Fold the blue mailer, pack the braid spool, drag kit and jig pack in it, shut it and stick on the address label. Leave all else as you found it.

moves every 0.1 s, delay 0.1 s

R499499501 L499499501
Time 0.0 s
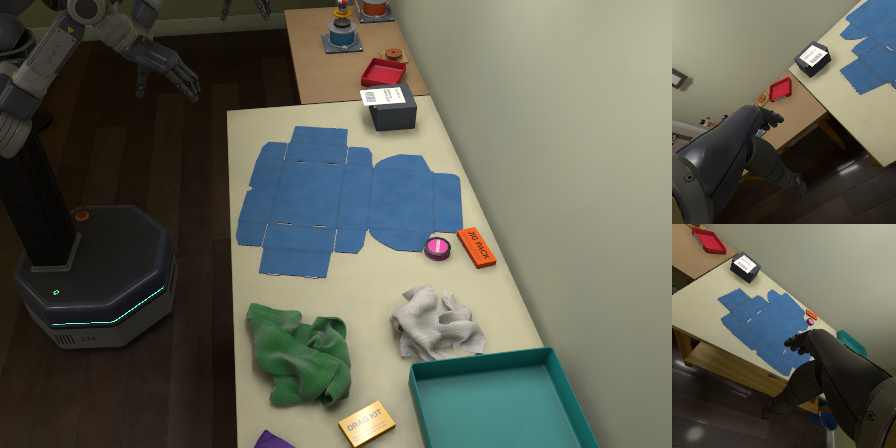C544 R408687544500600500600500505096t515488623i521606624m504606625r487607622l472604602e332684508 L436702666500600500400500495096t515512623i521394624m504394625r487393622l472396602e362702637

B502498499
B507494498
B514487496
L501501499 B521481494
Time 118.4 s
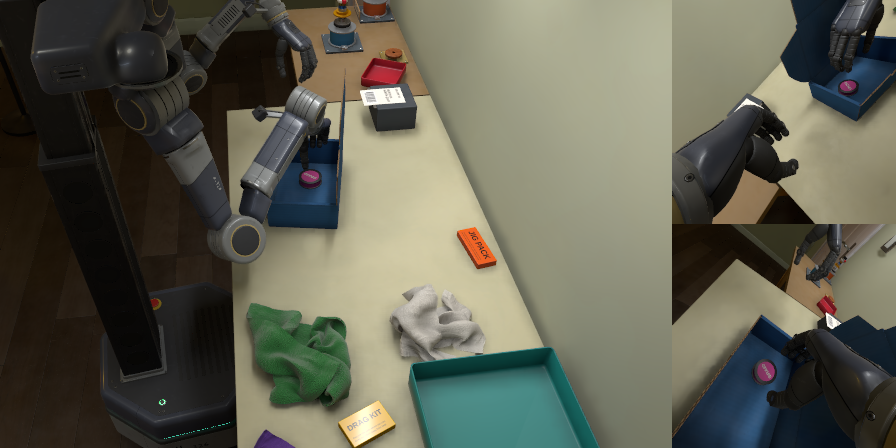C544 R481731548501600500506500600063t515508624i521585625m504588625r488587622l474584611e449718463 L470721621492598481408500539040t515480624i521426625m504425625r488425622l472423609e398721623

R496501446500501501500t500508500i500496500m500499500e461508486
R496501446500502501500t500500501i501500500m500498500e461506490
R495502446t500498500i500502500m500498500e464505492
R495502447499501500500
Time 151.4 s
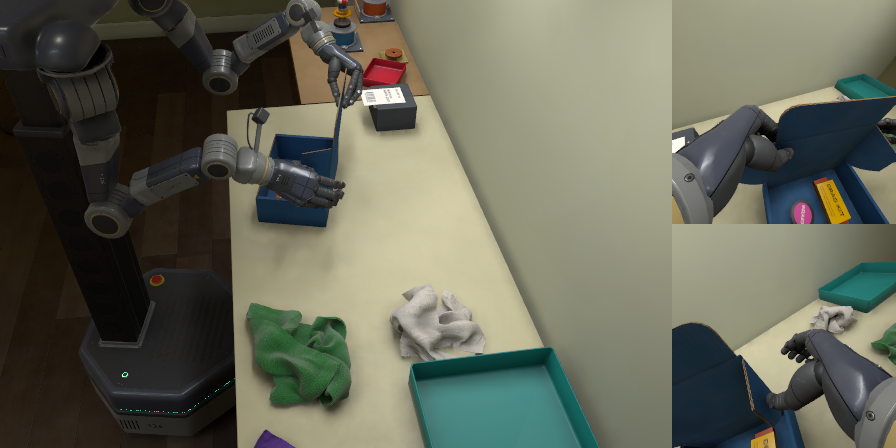C544 R493716508550557565579501438065t514506624i521585625m504586625r487586621l473585610e380730497 L503707567491571430401499511000t515461624i522449626m504449625r488450622l472451609e423720622

R504497507504480499500t502505500i500496500m500498500l499503498
R505497507504480498500t503511500i500494500m500496500l499504498e518495466
R505497508504480498500t503503500i500497500r500496500
R504497508505480499500t503503500i500498500m500498500l499500498
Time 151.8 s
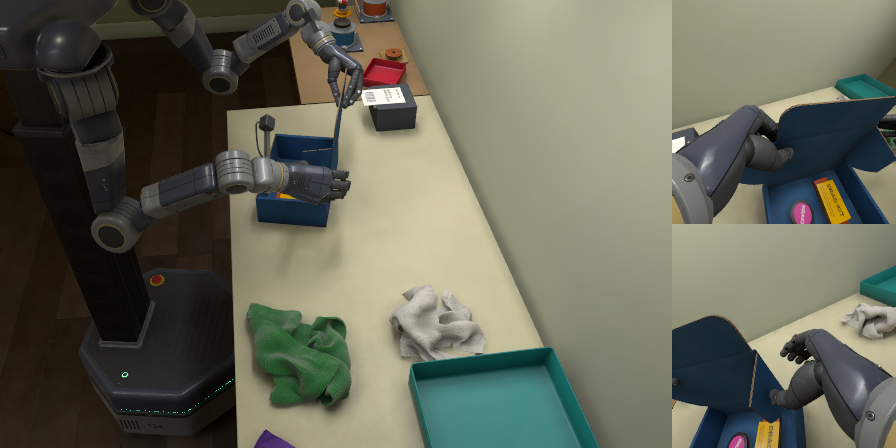C544 R495715512529553579594501465054t512513624i521580625m504582625r487584621l474582611e388729484 L503707567491571430401499511000t515461624i522449626m504449625r488450622l472451609e423720622

R504496510506480499500t503499500i500501500m500499500l499499499
R503495513508481499500l499499499
R501494514510484499500t503502501i500497500m500496500r500496500l499502499
R499492511511491499500t503506500m500499500l500497499
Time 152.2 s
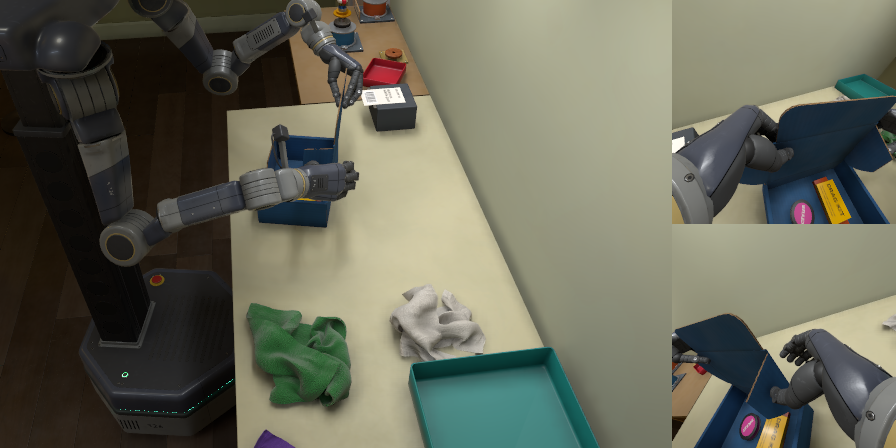C544 R496714516504546589600502495050t513515624i521579625m504580625r487580621l473582610e397724472 L503707566491571430401499511000t515461624i522449626m504449625r488450622l472451609e423720622

R498493507510497500500t503516498i500492499m500497499
R498495504506500500500t503519497i500491499m500496499r500495500l500493500
Rt502498500i500501500m500499500r501500500l500499500
Rt502490502r500501500
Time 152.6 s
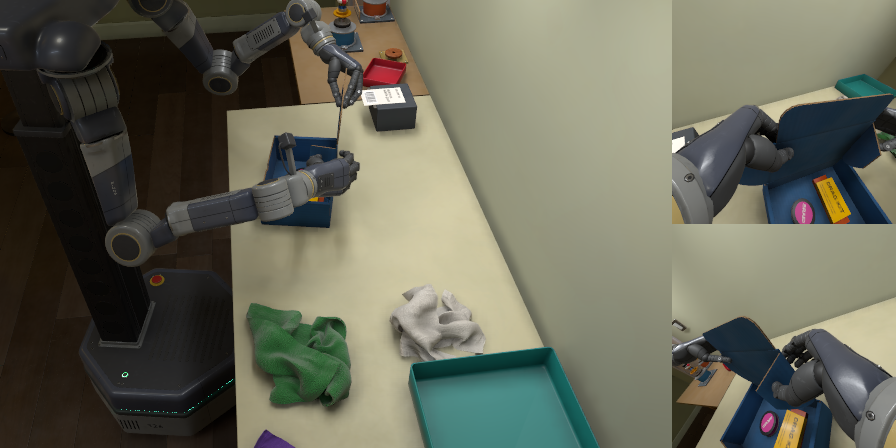C544 R495711520496534594600501504033t513526623i521572625m504576625r487576621l473578609e399724471 L503707567491571430401499511000t515461624i522449626m504449625r488451622l473452609e422720622

Rt503488502i500505501l500502500
Rt503492501
hold
hold
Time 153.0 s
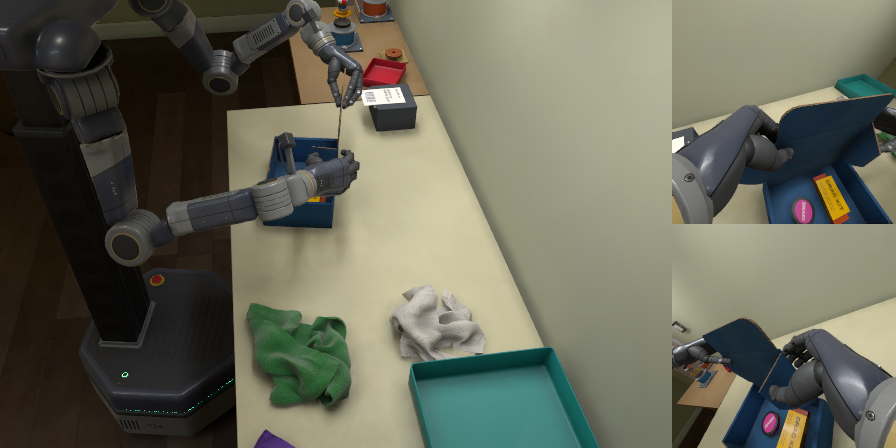C544 R496711520496534594600501503046t515516625i521577626m504576625r487577621l473578609e399724472 L503707566491571430401499511000t515461624i522449626m504449625r488451622l473452609e422720622

hold
R501500503t500502500i500499500r500494500l500494500
R503500506t500510499i500495499m500498500
R504500508
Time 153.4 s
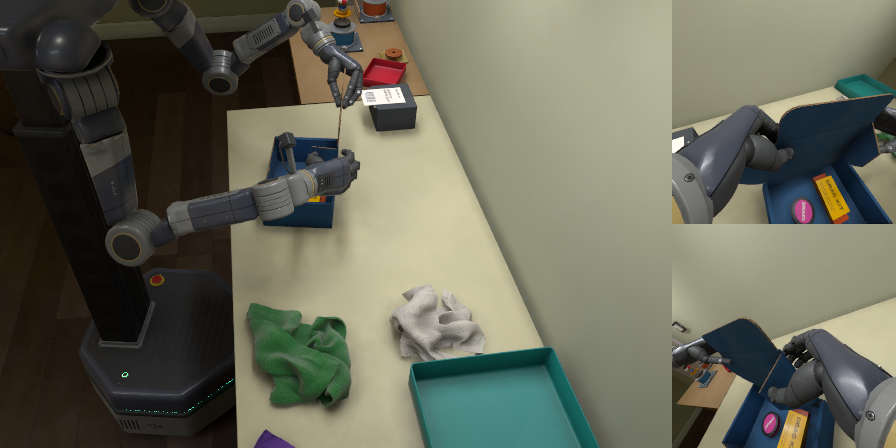C544 R496711520496534594600501504048t515514625i521576626m504576625r487574622l473575609e399724472 L503707566491571430401499511000t515461624i522449626m504449625r488451622l473452609e422720622

R505499507
R505499506t500507499i500498500m500498500r500498500l500498500
R504500505i500498500m500498500r500498500
R504500504t500506499i500498500m500498500r500498500l500498500
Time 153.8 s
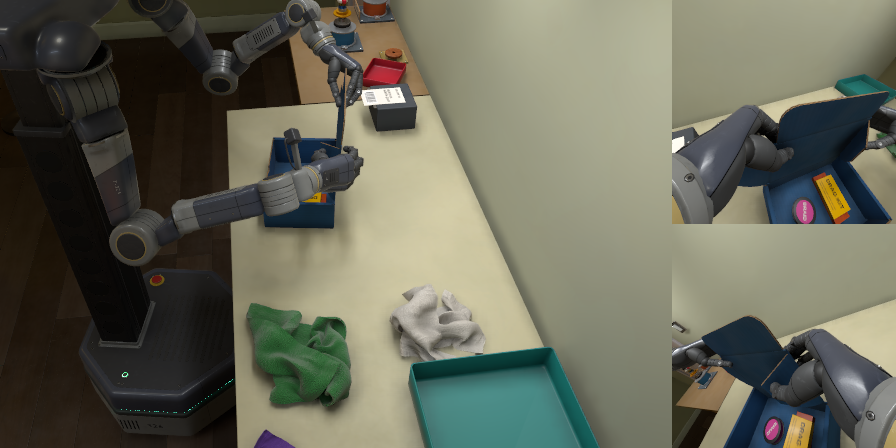C544 R498711523496534594600501504037t515521624i521571625m504574625r487570621l473572609e401723471 L503707566491571430401499511000t516461624i522449626m504450625r488452622l473452608e422720622

R504500504i500498500m500498500r500498500l500498500
R504499503t500505500i500498500m500498500r500498500
R503499502i500498500m500498500r500498500l500498500
Rt501505500i500498500m500498500r500498500l500498500
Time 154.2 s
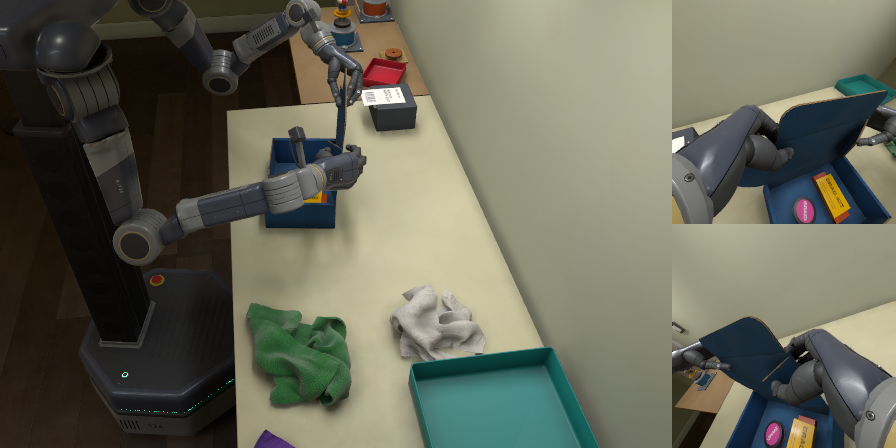C544 R500711525496534594600501504031t515524624i521569625m504571625r487568621l473570609e403723471 L503707566491571430401499511000t516461624i522449626m504450625r488452622l473452608e423720622

Rt501505499i500497500m500498500r500498500l500497500
Rt501505499m500498500r500498500
Rt501505499i500498500m500498500r500498500l499498500
Ri500498500m500498500r500498500l499498500
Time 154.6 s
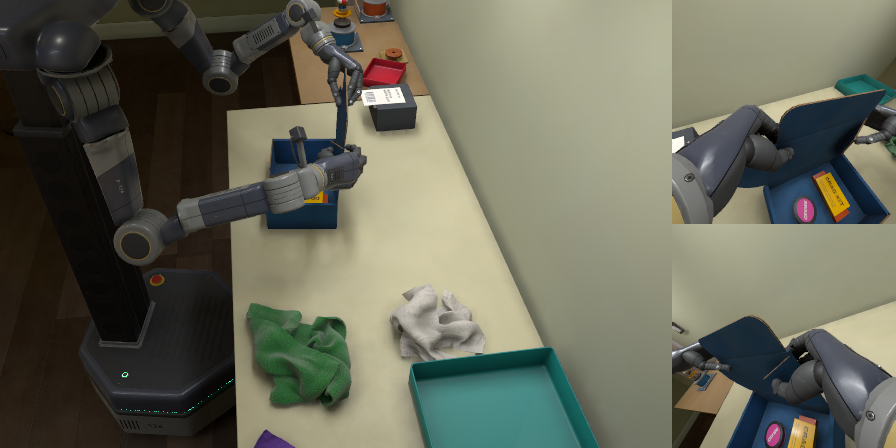C544 R501711525496534594600501503026t515527623i521566625m504569625r487565621l473567609e403723471 L503707566491571430401499511000t516461624i522449626m504450625r488452622l473452608e422720622

Rt501504500r500498500l500498500
Rt501504500m500498500
Rt501505500i500498500r500498500l500498500
Rt501505499m500498500r500498500l500498500
Rt501505499i500498500m500498500r500498500l500498500
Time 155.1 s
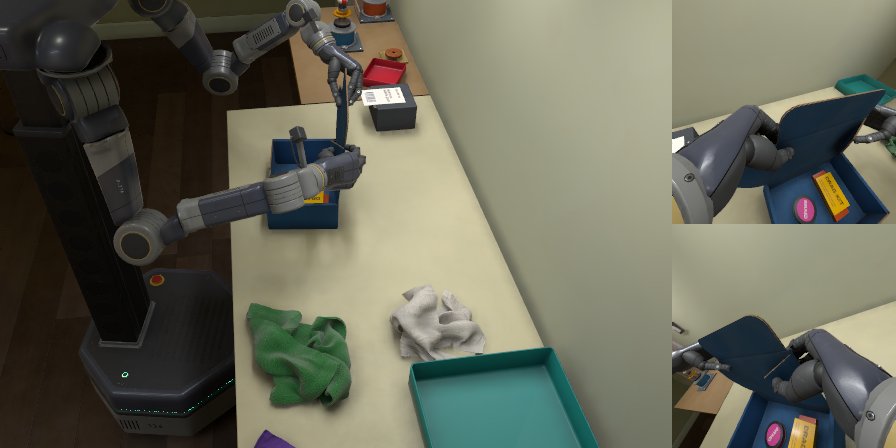C544 R501711525496534594600501503021t515529624i521564625m504566625r487563621l473565609e403723471 L503707566491571430401499511000t516461624i522449626m504450625r488452621l473452608e422720622

Rt501506499i500497500m500498500r500498500l500498500
Rt501506498i500497499m500498499r500498500 Lt501477490i498514494m500503498r500503498
Rt501508498i500496499m500497499r500498500l500498500 L499498501t500492497i499505498m500501499r500501499
Rt501509498i500495499 L499497502t500501500i500499500m500499500r500499500l500499500
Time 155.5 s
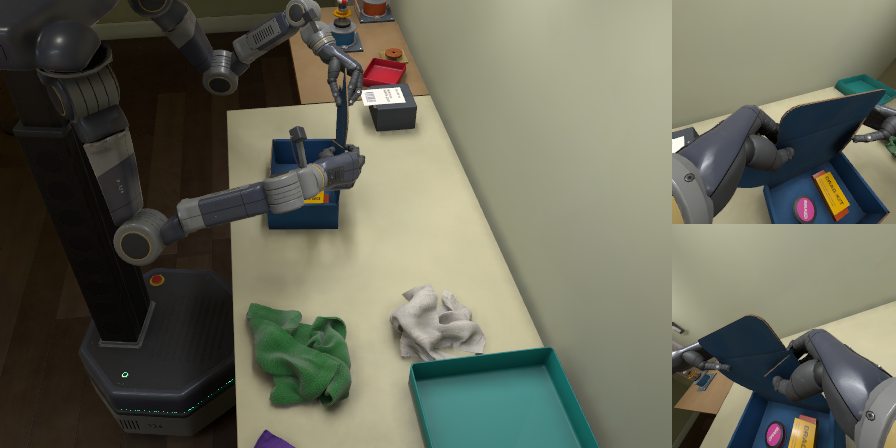C544 R501711525496534594600501503017t515531623i521562625m504564625r487560621l473562609e403723471 L503707566491571430401499511000t516461624i522449626m504450625r488452621l473452608e422720622

Rm500498500 L499496503t500502500i500498500m500498500r500498500l500498500
Rt500508498i499494498m500498500r500498500l500499500 L499496505t500502500i500496500m500497500r500496500l500496500
Rt500508498i499493498m500497500l500498500 L500498510t500503500i500496500m500496500r500495500l499495500
R499499500t501509498i499492498r500498500 L500500517t500511499i499486500m500489500r500485501l499485501
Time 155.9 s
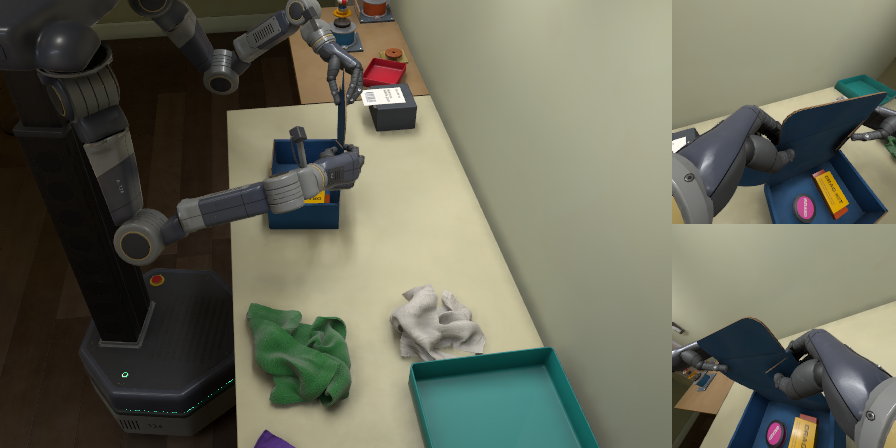C544 R501711525497534594600501503010t515536623i521560625m504561624r487559622l473561609e403723471 L503706567491571430401499511002t516464624i522446626m504448624r488450621l473450608e423720622

Rt501509497m500497499r500498500l500498500 L501501529t499519500i499481500m500484501r500477500l499477501
Rt501511497i500492498m500497500r500498500l500498500 L502502540500499500500t499524500i499478499m500475501r500474500l499474501
Rt501512495i500491497m500497499r500497500l500498500 L502504546499493499500t499524500i500477499m500474500r500475500l500476500
Rt502514495i500490497m500497499r500497499 L503507546498486499500t500514500m500482500l500483499
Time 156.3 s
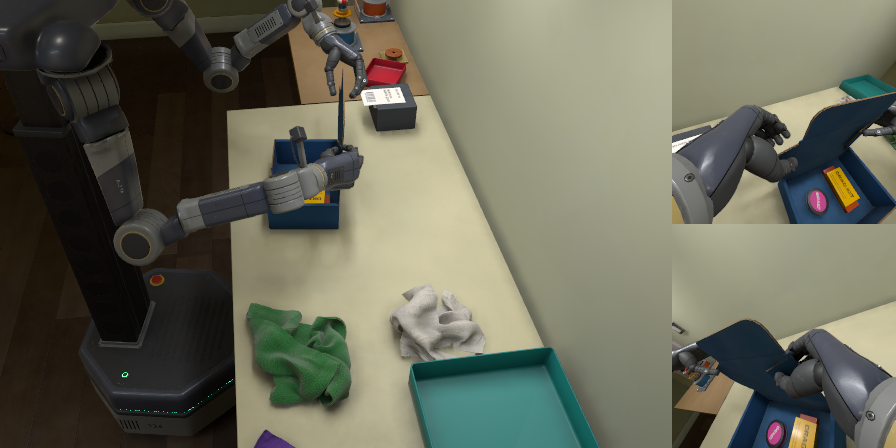C544 R501711525497534594600501503005t515538623i520558625m504558624r487557622l473558609e403723471 L504706579492571430401499510038t515482624i521427626m504430625r488427622l472427610e422720625

Rt502516494i500490496m500496499r501496498l500498500 L503511535497479498500i500491500m500490500r500491500l501491498
Ri499489496r501496498 L504513522496472498500l501496499
Rt502518493i499488496 L504514513496469498500
Rt502520492m501496498r500497499l500499500 L504514509496469498500l500499500
